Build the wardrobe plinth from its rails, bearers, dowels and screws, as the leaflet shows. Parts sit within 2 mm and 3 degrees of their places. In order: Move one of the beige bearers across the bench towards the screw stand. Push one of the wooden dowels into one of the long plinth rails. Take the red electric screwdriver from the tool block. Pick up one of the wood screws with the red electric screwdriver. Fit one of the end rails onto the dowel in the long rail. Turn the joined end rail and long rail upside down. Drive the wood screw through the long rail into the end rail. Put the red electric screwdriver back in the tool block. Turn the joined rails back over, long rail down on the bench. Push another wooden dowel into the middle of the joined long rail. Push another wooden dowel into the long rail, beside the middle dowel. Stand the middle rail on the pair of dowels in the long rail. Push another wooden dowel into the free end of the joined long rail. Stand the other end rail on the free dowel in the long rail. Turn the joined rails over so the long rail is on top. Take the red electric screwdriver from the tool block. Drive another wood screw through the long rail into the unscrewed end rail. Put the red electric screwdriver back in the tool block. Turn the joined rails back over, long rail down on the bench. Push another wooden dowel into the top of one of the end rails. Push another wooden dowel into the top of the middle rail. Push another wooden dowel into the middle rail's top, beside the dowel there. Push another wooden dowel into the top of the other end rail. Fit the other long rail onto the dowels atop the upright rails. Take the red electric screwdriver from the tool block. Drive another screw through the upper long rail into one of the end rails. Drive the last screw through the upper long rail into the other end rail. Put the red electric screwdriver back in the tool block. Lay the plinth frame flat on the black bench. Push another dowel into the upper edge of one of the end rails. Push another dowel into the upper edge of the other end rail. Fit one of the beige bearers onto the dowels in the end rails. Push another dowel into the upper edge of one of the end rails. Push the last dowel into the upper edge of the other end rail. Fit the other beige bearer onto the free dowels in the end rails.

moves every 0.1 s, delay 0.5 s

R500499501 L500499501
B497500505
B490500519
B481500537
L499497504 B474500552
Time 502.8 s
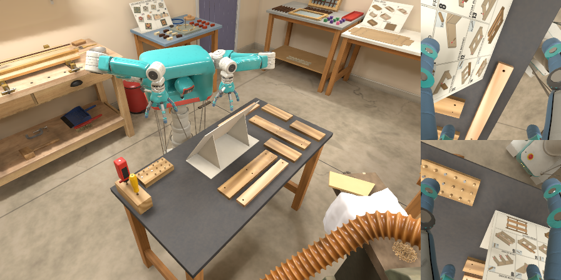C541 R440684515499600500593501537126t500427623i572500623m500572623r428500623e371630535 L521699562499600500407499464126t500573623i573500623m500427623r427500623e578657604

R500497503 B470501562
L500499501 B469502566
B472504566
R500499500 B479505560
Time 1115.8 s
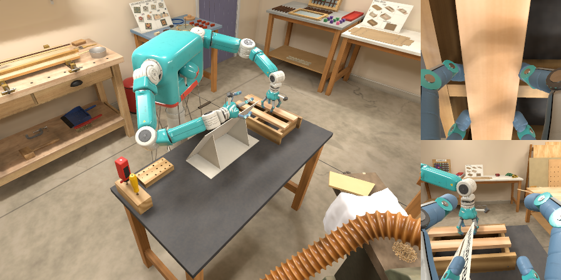C541 R539673520575500566547571447092t500447623i553500623m500553623r447500623e431692475 L596736605498600504500504400065t500541622i538500622m500462622r459500622e557662659

L498522500
L498516500
L498510500
L498504500
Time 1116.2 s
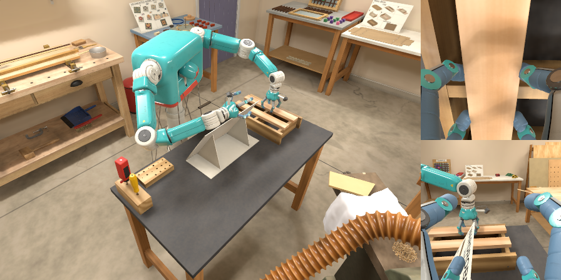C541 R539673520575500566547570447092t500447623i553500623m500553623r447500623e431692475 L596737605498600504500504400065t500541622i538500622m500462622r459500622e557662658

L498499501
L498498500
hold
hold
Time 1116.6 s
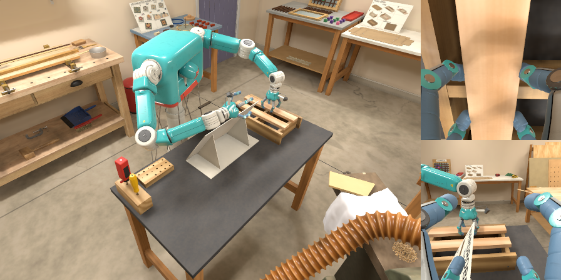C541 R539673520575500566547571447092t500447623i553500623m500553623r447500623e431692475 L596737605498600504500504400065t500541622i538500622m500462622r459500622e557662659

R499486500 L498498500t500482496i472500491m500528491r529500492
R499473500 L498497500t500500499i499500500m500501500r501500500
R499469500 Lt500501500i501500500m500499500r499500500
R499473501 L499495500t500502500i502500500m500498500r498500500
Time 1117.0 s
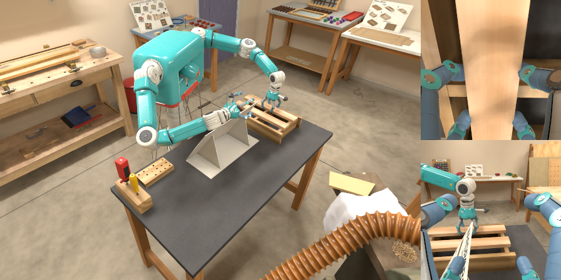C541 R540673520575500566547571447092t500447623i553500623m500553623r447500623e431692475 L596736605497600505500505400065t500541622i538500622m500462622r459500622e558662659

R499483500 L500485501t500502500i502500500m500498500r498500500
R499493500 L502475506500498499500t500507500i508500500m500492500r494500500
L508472523500494499500t500510500i512500500m500489500r491500500
L514475541499489499500t500506500i510500500r493500500
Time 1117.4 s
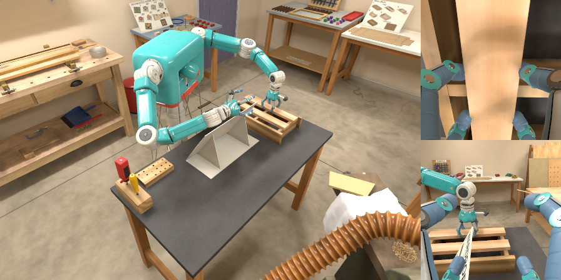C541 R540668520575500566547571447092t500447623i553500623m500553623r447500623e432688473 L596736605497600505500505400068t500542622i539500623m500461623r458500623e558662659

L519483554498486499500t500502500i505500500e500485543
L520492559498485499500t500500501m500498500
L519495558498485499500
L517496554498486499500
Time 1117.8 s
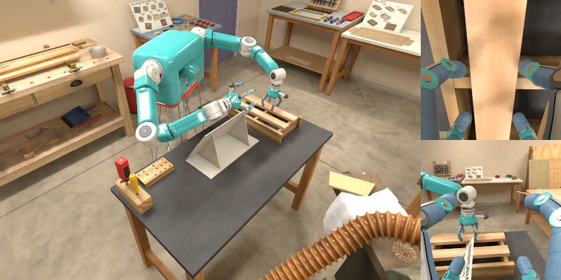C541 R540660519575500566547571447092t500447623i553500623m500553623r447500623e433683471 L597729607498600505502505400080t500549622i545500623m500455623r453500623e559657664

L514497544499488499500
L510497531500492499500
L505498516500496499500
hold
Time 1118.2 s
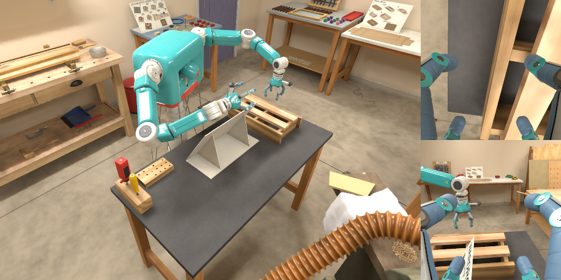C541 R540660520575500566547571447092t500447623i553500623m500553623r447500623e433684471 L604724627499600502520502402091t500553623i552500623m500448623r448500623e559652678

hold
hold
hold
L499499500
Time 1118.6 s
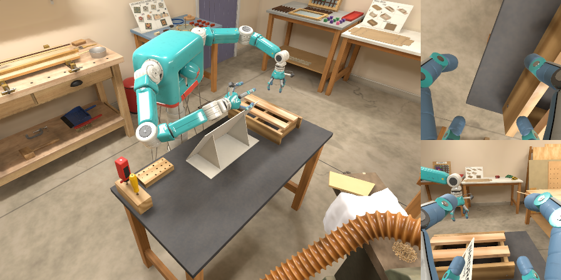C541 R540660520575500566547571447092t500447623i553500623m500553623r447500623e433684471 L611723646500600500537500407092t500553623i552500623m500448623r448500623e556651690

L499500500
hold
hold
hold
B501500496
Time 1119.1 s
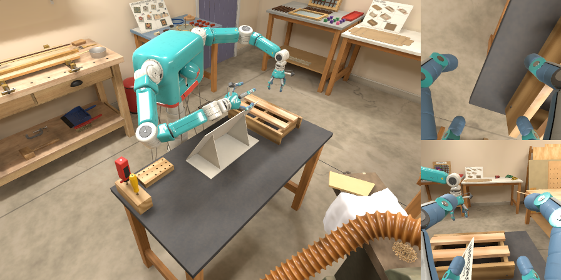C541 R540660520575500566547571447092t500447623i553500623m500553623r447500623e433684471 L611723647500600500538500407092t500553623i552500623m500448623r448500623e556651691

B502500485
B505500468
R497499500 L499498498 B507499453
B509497443
R500499499 B510496437
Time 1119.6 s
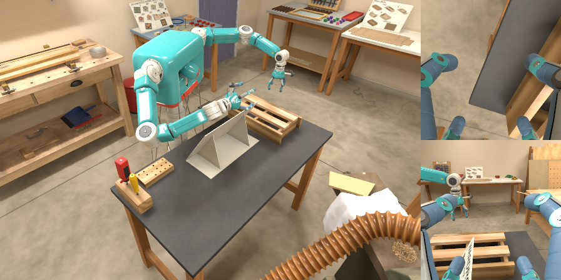C541 R540660520575500566547571447092t500447623i553500623m500553623r447500623e433684471 L611723647500600500538500407092t500553623i552500623m500448623r448500623e556652690

R499499499 B511494436
R499499500 L499499500 B511491443
B510489451
B507486464
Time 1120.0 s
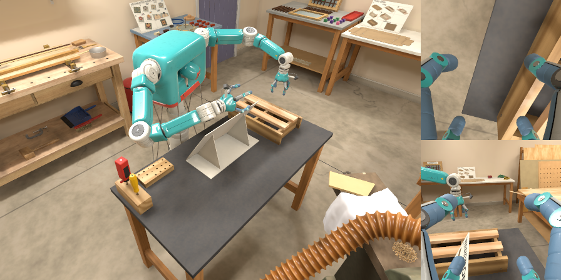C541 R532660510582500558541571442092t500447623i553500623m500553623r447500623e418684473 L617723629500600500528500404092t500553623i552500623m500448623r448500623e569652674

B505485475
R499498502 L500498503 B503483487
R500498502 L500498503
R500498502 L499498502
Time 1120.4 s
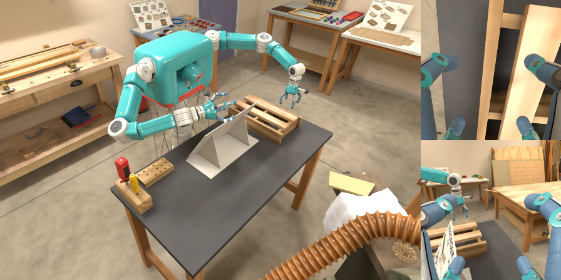C541 R514660492592500539527571435092t500447623i553500623m500553623r447500623e396684481 L623723590500600500506500400092t500553623i552500623m500448623r448500623e586652646

hold
hold
hold
L500499501
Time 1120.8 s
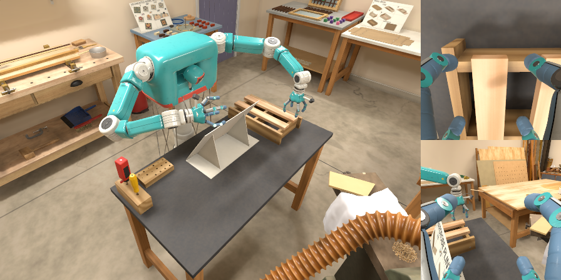C541 R509661487595500532523571433092t500447623i553500623m500553623r447500623e392684483 L624723577500600500499500400092t500553623i552500623m500448623r448500623e590652639

hold
hold
hold
hold
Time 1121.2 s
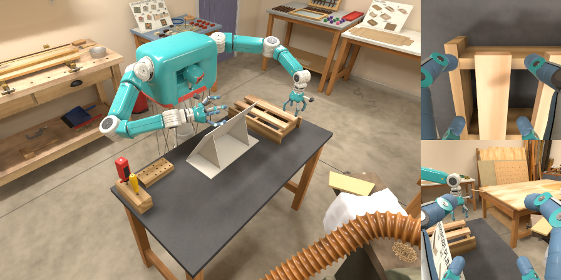C541 R509661488594500533523571433092t500447623i553500623m500553623r447500623e392684483 L624723578500600500500500400092t500553623i552500623m500448623r448500623e589652639

L499505501t500491500i492500500m500508500r508500500 B500500500
L498510502500499500500t500487500i488500500m500513500r513500500
L498513501i488500500m500513500r513500500
L500513502i488500500m500512500r512500500
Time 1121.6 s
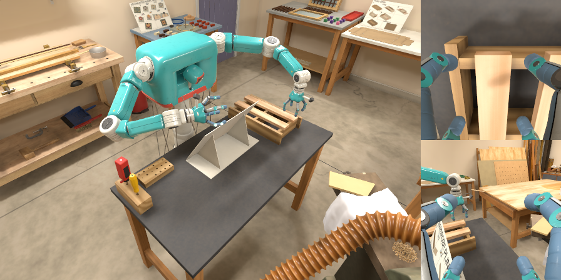C541 R509661488594500533523571433092t500447623i553500623m500553623r447500623e392684483 L624723578500600500500500400092t500553623i552500623m500448623r448500623e589652639

L500508501t500491500i488500500m500512500r512500500
R500498501 Lt500488500i488500500m500512500r512500500
Lt500488500i488500500m500512500r512500500
Lt500487500i488500500m500512500r511500500
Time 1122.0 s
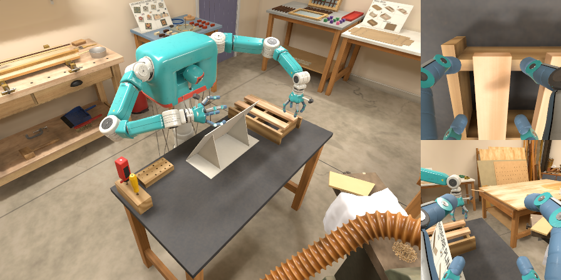C541 R509660488595500533523571433092t500447623i553500623m500553623r447500623e391684483 L623726578500600500500500400073t500543623i544500623m500456623r456500623e589654639

Lt500487500i488500500m500512500r512500500
R499499501 Lt500494498i492500498m500508498r508500498
Lt500482491i475500487m500525487r525500487
Lt500496498i494500498m500505498r505500498
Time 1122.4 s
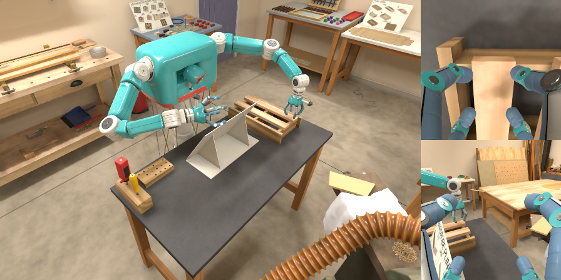C541 R509660488595500533523571433092t500447623i553500623m500553623r447500623e392684483 L624729579500600500501500400048t500532623i531500623m500470623r470500623e589655638

Lt500488494i484500491m500516491r516500491
L499499501t500506505i509500506m500491506r491500506
Lt500498500i495500499m500505499r504500499
Lt500507504i508500505m500492505r492500505
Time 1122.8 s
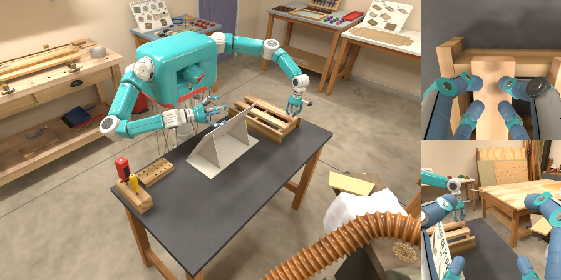C541 R509661488595500533523571433092t500447623i553500623m500553623r447500623e392684483 L624729578500600500501500400022t500518622i518500622m500483622r483500622e589655638

Li507500503m500493503r493500503
L500500500
L501504498
L501509496500501500500
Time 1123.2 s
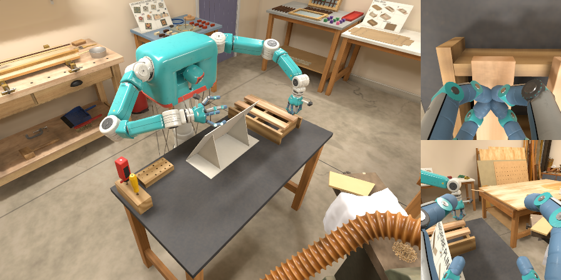C541 R509661488595500533523571433092t500447623i553500623m500553623r447500623e392684483 L623729579500600500501500400004t500510619i508500618m500492619r492500618e589655638

L501511498
L500510500
L499510501
L499513501
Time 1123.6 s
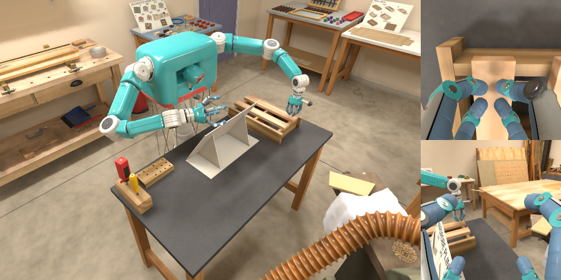C541 R509661488595500533523571433092t500447623i553500623m500553623r447500623e392684483 L624730578500600500501500400019t500516623i515500623m500484623r484500622e589656638

hold
Lt500501501i501500501r499500501
Li502500501
hold
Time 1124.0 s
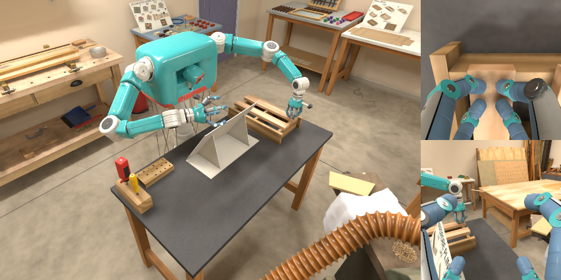C541 R509660488595500533523571433092t500447623i553500623m500553623r447500623e392684483 L624733577501600500500500400019t500516623i516500623m500484623r484500623e589658636

L499513501t500502502r499500502
L499515501
L499517501t500503502i503500502m500500502r498500502
L499519502
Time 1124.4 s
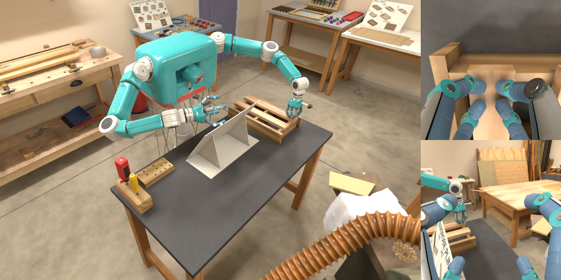C541 R509660488595500533523571433092t500447623i553500623m500553623r447500623e392684483 L624733577501600499500499400019t500516622i516500622m500483622r484500622e588658636

L499521502t500504502
Lr497500502
L499522502t500505502
Li504500502r496500502
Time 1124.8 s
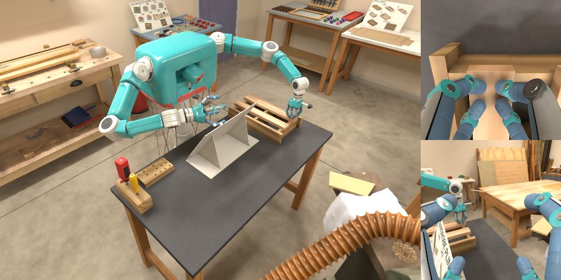C541 R508660488595500533523571433092t500447623i553500623m500553623r447500623e392684483 L624733577501600499500499400018t500515622i516500623m500483622r485500622e588658636

Lr496500503
L499522501t500506503
Lr495500503
L499519501t500512502i510500502m500494502r490500503
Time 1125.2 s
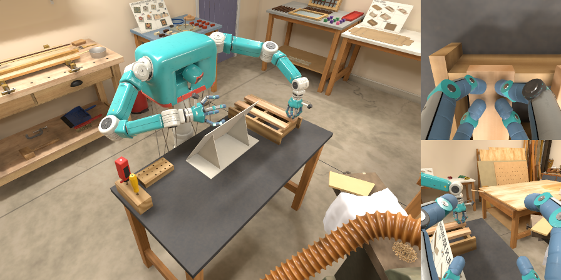C541 R508660488595500533523571433092t500447623i553500623m500553623r447500623e392684483 L624733577501600499500499400018t500515623i516500623m500483623r485500622e588658635

L499511501t500519502i517500501m500487502r482500502
L499500501t500521502i519500501m500485502r480500502
L499488502t500518502i518500501m500484502r480500502
R499498501 L498476502t500511501i508500501m500489501r486500501
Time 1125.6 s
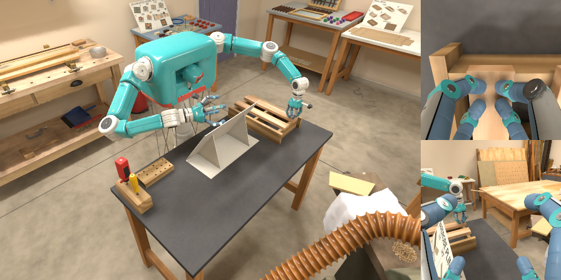C541 R508660488595500533523571433092t500447623i553500623m500553623r447500623e392684483 L624733577501600499500499400018t500515623i516500623m500483623r485500623e588658635

L495466503t500497500i497500500m500500499r501500500
L490463507t500491499i493500500m500504499r507500499
L484462511t500491499i493500499m500505499r508500499
L479461514r506500499
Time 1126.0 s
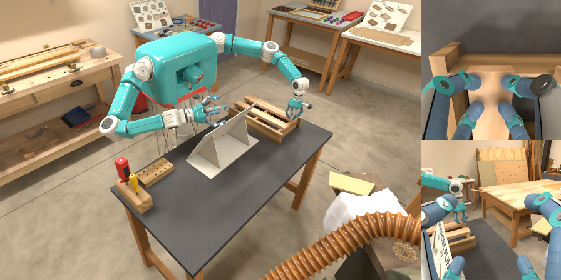C541 R509661488595500533523571433092t500447623i553500623m500553623r447500623e392684483 L624733577500600500500500400037t500527623i527500623m500477623r475500623e589657636

L477461515
L478463514i499500500m500501500
L482470512
L487478509
